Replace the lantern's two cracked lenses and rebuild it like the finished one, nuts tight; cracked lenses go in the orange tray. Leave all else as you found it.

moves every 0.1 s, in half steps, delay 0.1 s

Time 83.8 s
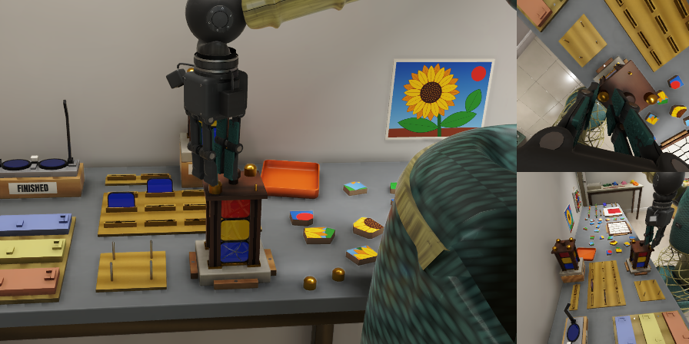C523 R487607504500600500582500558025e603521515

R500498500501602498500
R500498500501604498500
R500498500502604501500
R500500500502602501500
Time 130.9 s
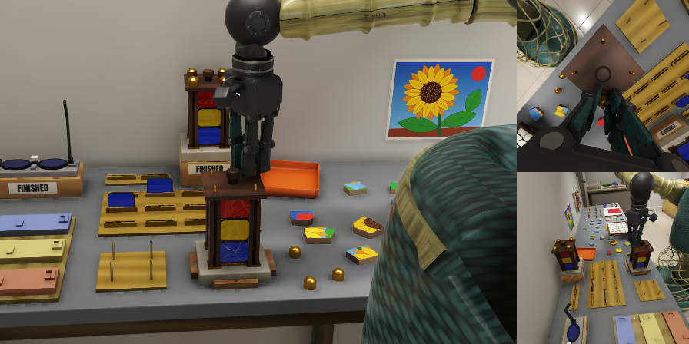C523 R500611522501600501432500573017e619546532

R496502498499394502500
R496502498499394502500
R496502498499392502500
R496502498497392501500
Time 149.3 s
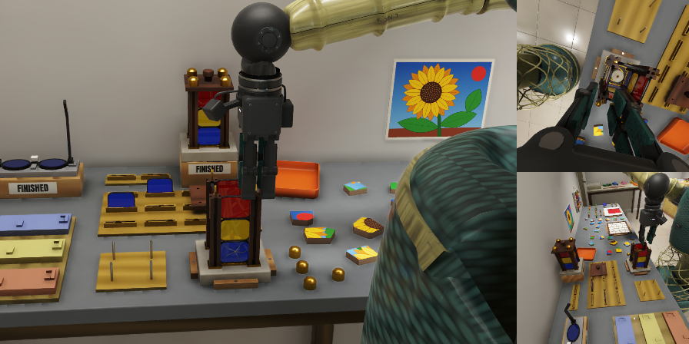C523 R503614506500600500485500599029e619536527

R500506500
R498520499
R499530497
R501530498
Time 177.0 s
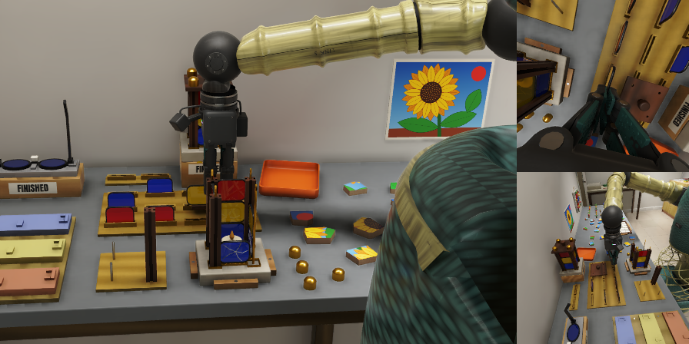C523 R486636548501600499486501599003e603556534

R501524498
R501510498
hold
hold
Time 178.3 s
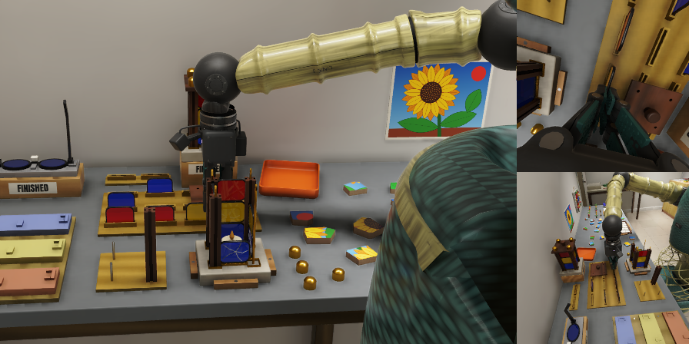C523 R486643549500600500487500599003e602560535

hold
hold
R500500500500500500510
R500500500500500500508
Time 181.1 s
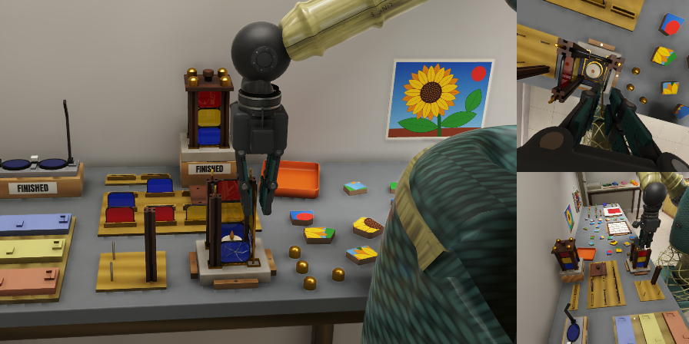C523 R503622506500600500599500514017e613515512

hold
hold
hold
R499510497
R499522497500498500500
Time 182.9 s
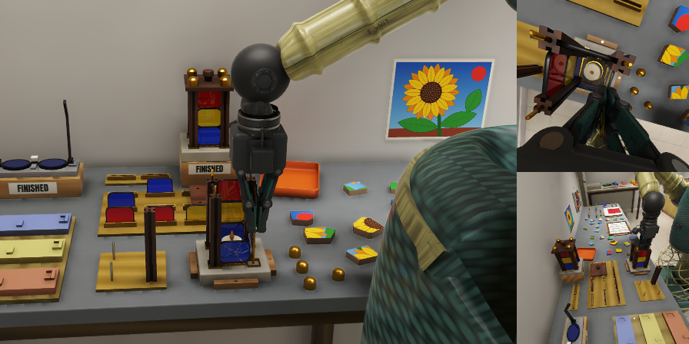C523 R503628506500600500599500515003e610517513

R501426498
R500414500
R499408502
R500414504501498498500
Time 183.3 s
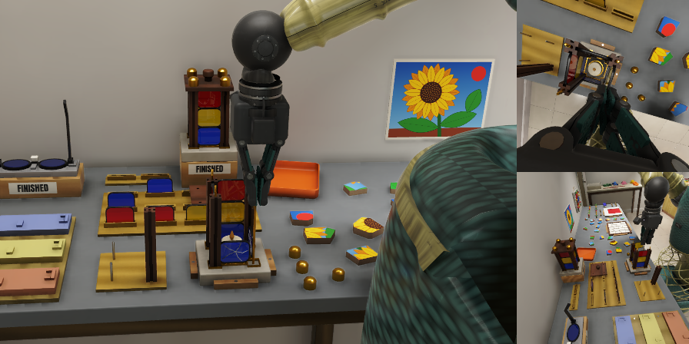C523 R503614506499600500599501515003e615512510

R498432526501486498500
R499456553500470500500
R500490585500446500500
R501518601500428500500
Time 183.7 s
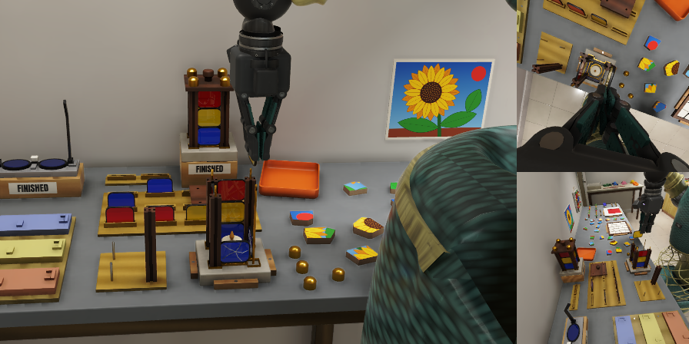C523 R503598511500600500597500526003e619511509

R500538605500420500500
R501548603502416501500
R501562594502416501500
R500576580502418501500
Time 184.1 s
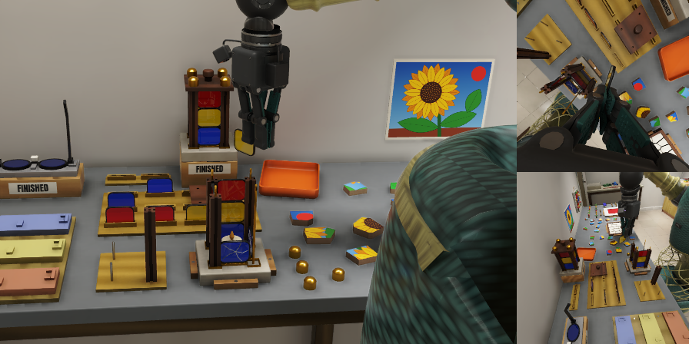C523 R503605533500600499566500575003e621529523

R500590567502418501500
R499598551502420501500
R500602531502430501500
R498596517502448501500
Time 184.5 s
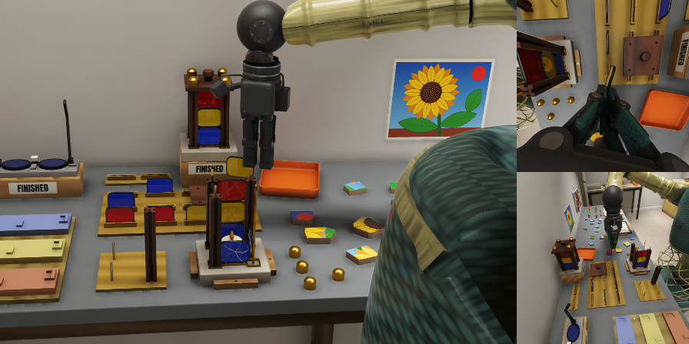C523 R504623549500600499511501599003e621547533

R499574506502472501500
R500550500500490500500
R501524498
hold
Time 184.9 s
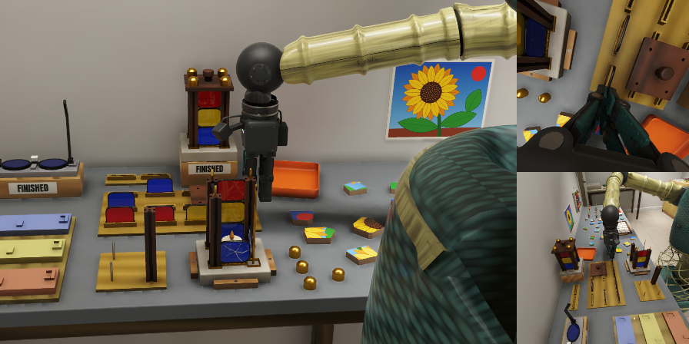C523 R504639551500600500487500599003e620558537

hold
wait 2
R500502500
hold
R500504500
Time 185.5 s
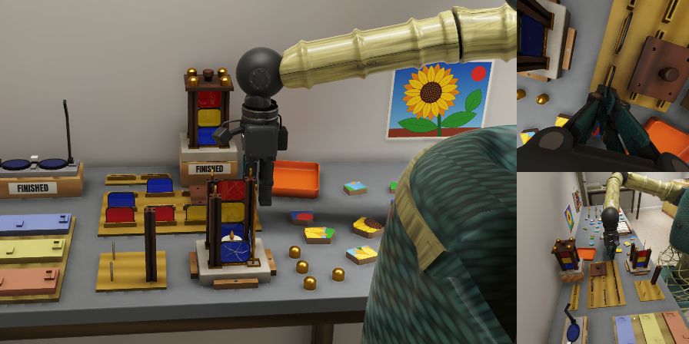C523 R504640551500600500486500599003e620558537

R500508500
R500510500
R500510500
R500508500
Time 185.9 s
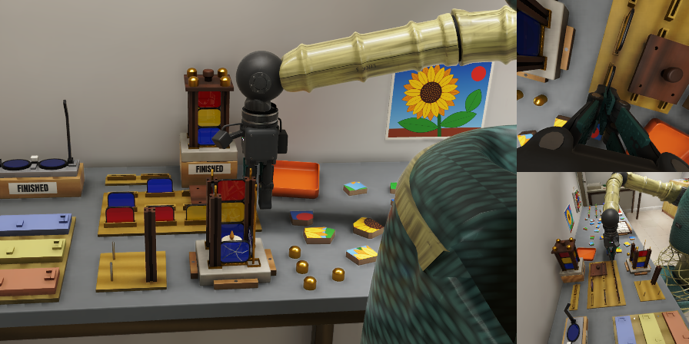C523 R504642551500600500486500599003e620559537

R501508498
R501508498
R500504500
R500500500500500500500
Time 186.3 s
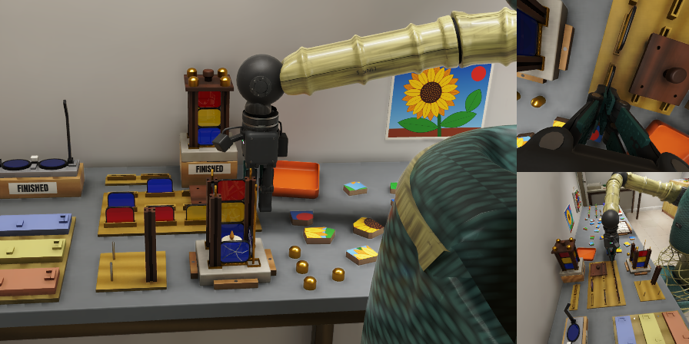C523 R504643551500600500486500599003e620560537

hold
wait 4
R500500500500500500510
R500500500500500500508
hold
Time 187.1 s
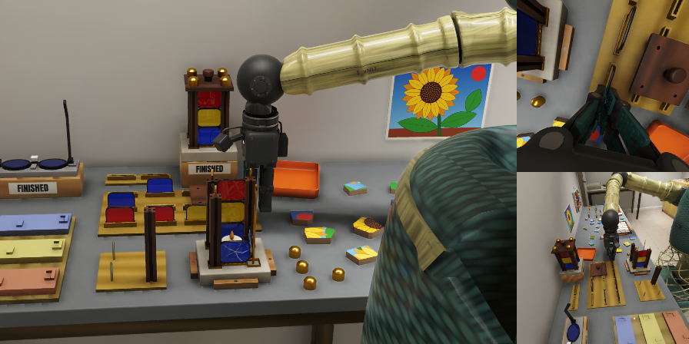C523 R504643551500600500486500599011e620560537

hold
hold
R498480499
R498454499
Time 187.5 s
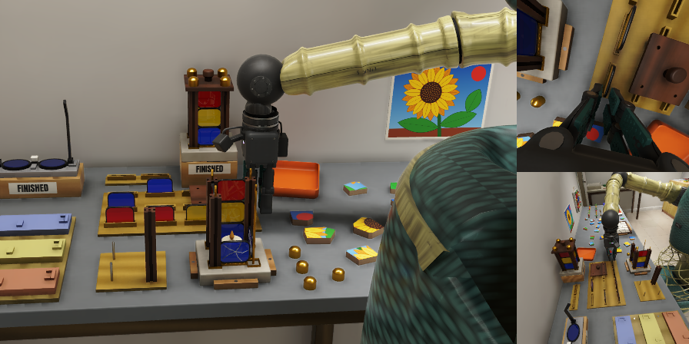C523 R504643551500600500486500599014e620560537

R501426494501500498503
R500408487
R499402475500500496500
R499404462501500494500
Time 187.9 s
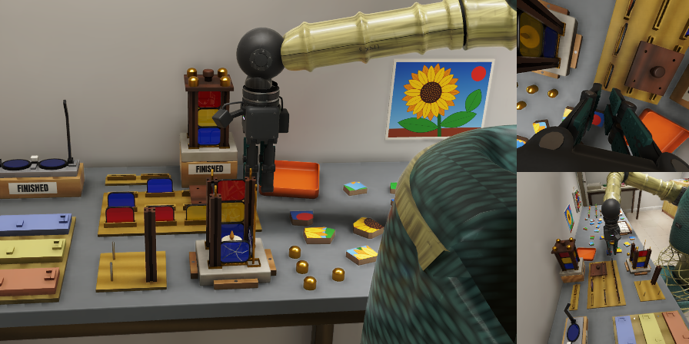C523 R504629550500600500486500599017e621552535

R497416443501500494500
R498426428501498494500
R499440417501498494500
R497454407499500493500
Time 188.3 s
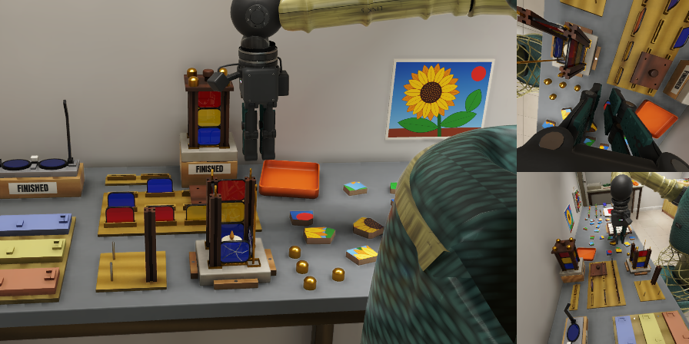C523 R504610538504600501486499599017e620540529

R498466401499500493500
R497474398
R499490408500500496500
R498510423
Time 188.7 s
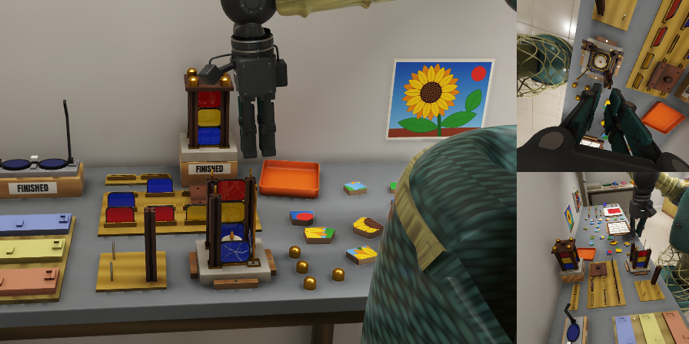C523 R503602517508600502485499599017e617531524

R497538452
R499564479
R502580496
R500584500
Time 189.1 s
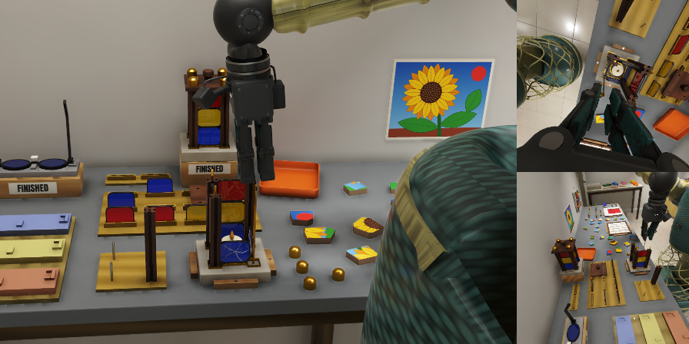C523 R503609506510599502486499599017e613530523

R498570499e488536521
R501548498
R502528501
hold
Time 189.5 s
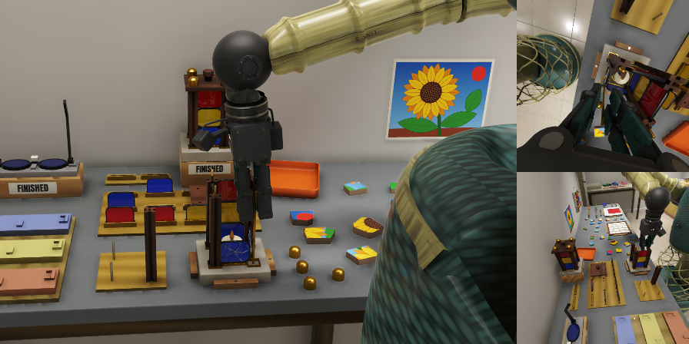C523 R502624506510599502486500599017e611537527

hold
hold
hold
R500512500
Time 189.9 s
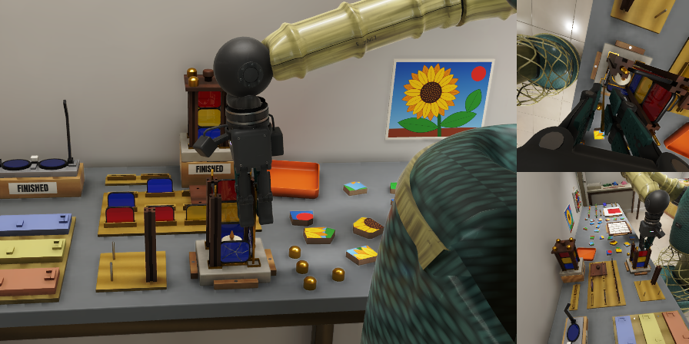C523 R503625506510599502486500599017e611538527

R502526501
R502534501
R500532500
R500528500
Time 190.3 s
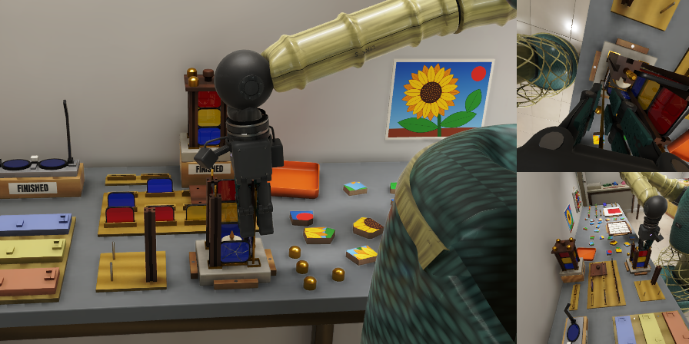C523 R503631506510599502486500599017e610540528

R500522500
R500512500500498500500
hold
R499500497
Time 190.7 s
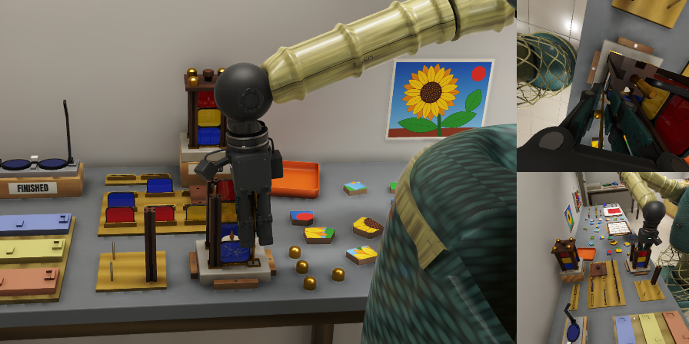C523 R503635506510599502485500599017e609542529

R499500497500500500483
hold
hold
hold
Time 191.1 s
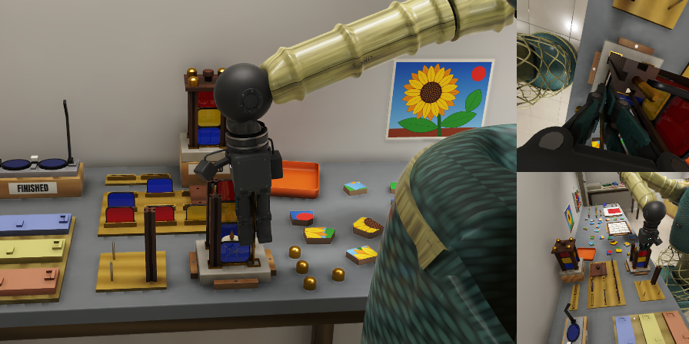C523 R503635506510599502485500599003e609542529

hold
hold
R502478501
R502454501
R502436501
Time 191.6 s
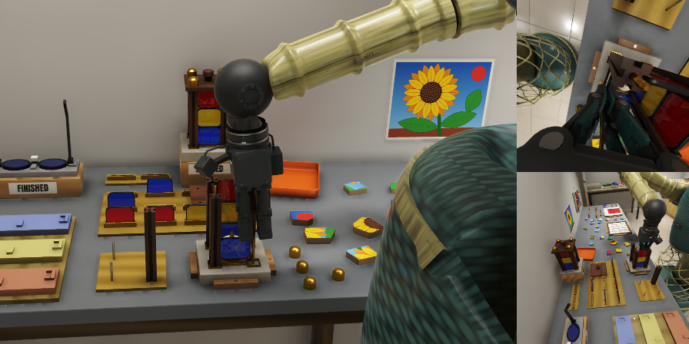C523 R503632506510599502485500599003e609541529

R502428501
R500426500
R500426500
R498426499
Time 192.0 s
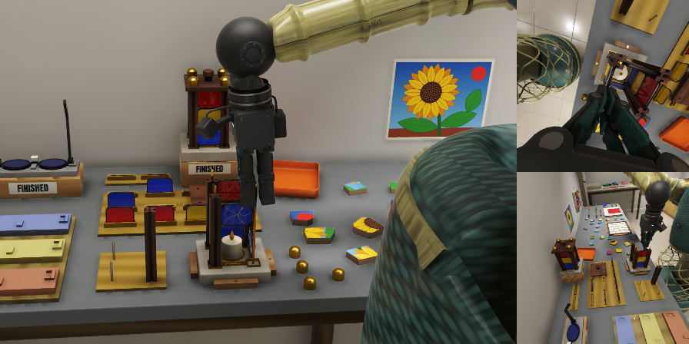C523 R503616506510600502485500599003e613534526

R499426502
R500428504
R503436513498504499500
R510454543496510498500
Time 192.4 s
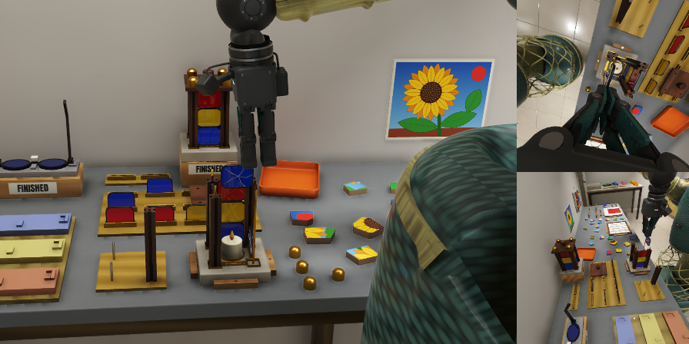C523 R503600507510599502485500599003e615528522

R517476575494518499500
R522498596489532499500
R524510601485542499500
R525518599484546501500
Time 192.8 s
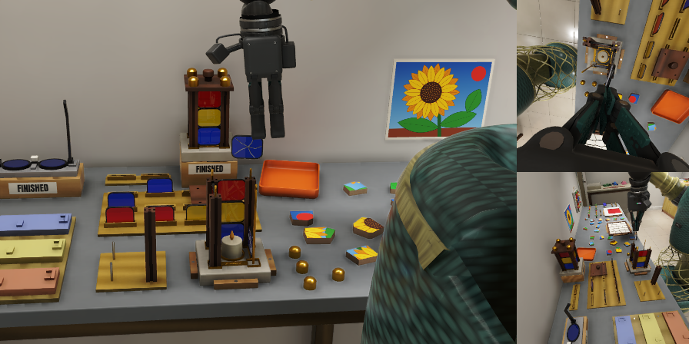C523 R508596523510599493504507600003e620529523

R525524599486548502500
R524526601487548505500e532546525
R520528599486548506500
R523530598487548509500
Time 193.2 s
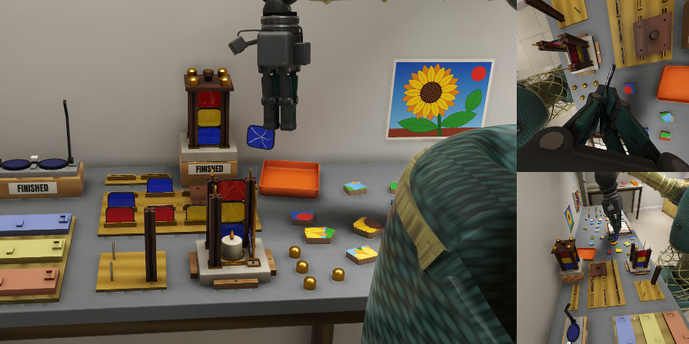C523 R513601545502598478538520590003e627538528

R522530596487548509500
R521532597488548510500
R521536597488548510500
R520542595489548513500
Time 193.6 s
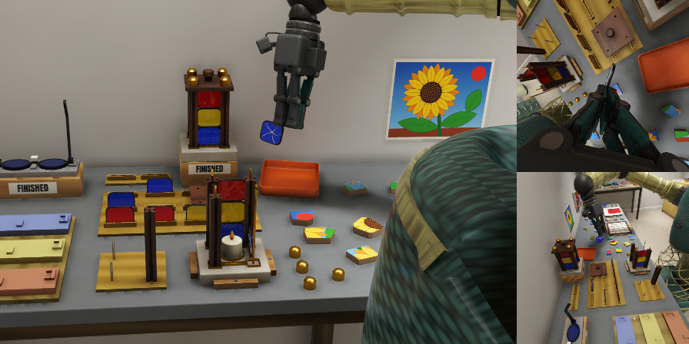C523 R518608567486594470566532568003e634548533

R519544592491548513500
R519552588493548514500
R518560585495548515500
R516572572497542514500
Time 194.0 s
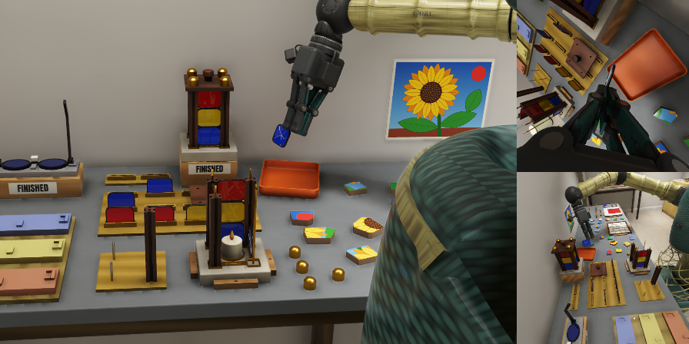C523 R522619587466590471581543539003e641558536

R511578559499532511500
R506574534499518506500
R502562514501508503500
R499548502
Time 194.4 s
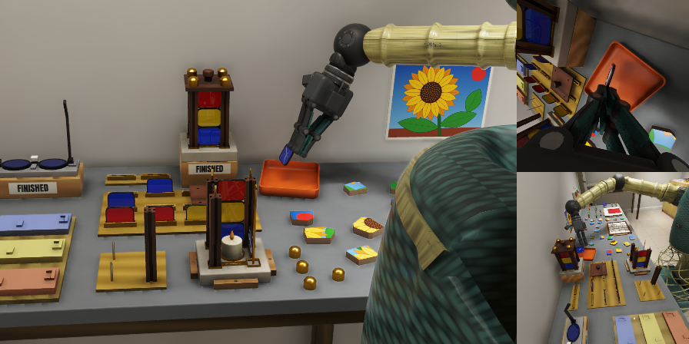C523 R525635598455586477584549521003e646569539

R498534499
R499520497500500500500
hold
hold
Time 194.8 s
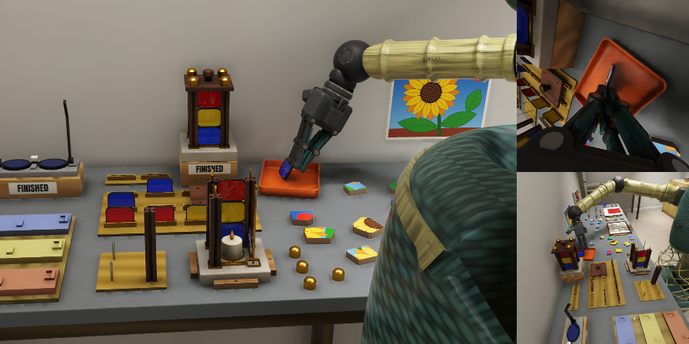C523 R525642598455586478584550520003e646573539

hold
hold
hold
R498500499
R498504499
